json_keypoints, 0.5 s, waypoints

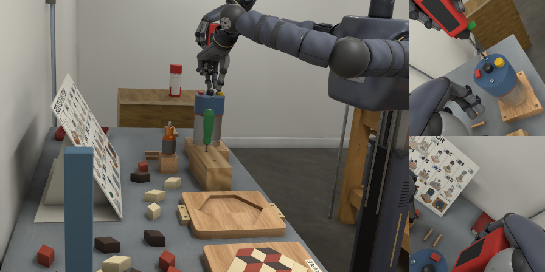R 510 -208 354, 5 1 -100, 98 -19 5, 35, tips 15 21 124, 20 72 126, 4 71 125, -13 70 122, -28 87 110. L 561 -52 259, 0 0 -100, -1 100 0, 30, tips 15 -25 124, 24 -69 125, 7 -69 125, -10 -40 66, -21 -39 59. Base. Camera 1144 1195 509, -39 -88 -28, -92 39 7
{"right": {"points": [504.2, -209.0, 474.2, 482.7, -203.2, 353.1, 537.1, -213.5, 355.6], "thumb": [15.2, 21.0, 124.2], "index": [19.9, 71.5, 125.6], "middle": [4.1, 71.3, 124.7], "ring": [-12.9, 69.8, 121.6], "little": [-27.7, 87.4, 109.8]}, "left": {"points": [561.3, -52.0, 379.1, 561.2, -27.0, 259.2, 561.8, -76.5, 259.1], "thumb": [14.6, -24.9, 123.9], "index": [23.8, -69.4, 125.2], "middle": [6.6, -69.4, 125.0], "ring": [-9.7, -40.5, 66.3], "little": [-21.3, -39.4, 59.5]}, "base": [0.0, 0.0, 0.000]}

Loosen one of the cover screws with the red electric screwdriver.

{"right": {"points": [506.4, -209.5, 467.1, 490.7, -205.0, 346.4, 531.0, -212.6, 347.9], "thumb": [17.5, 60.0, 109.2], "index": [20.2, 47.8, 118.1], "middle": [4.8, 56.6, 119.2], "ring": [-12.1, 64.8, 120.1], "little": [-27.7, 87.7, 110.0]}, "left": {"points": [562.8, -52.6, 378.7, 562.5, -27.5, 258.8, 563.2, -76.9, 258.6], "thumb": [14.7, -24.8, 123.9], "index": [23.3, -69.2, 125.2], "middle": [6.8, -69.7, 125.1], "ring": [-9.7, -40.5, 66.4], "little": [-21.2, -39.3, 59.5]}}
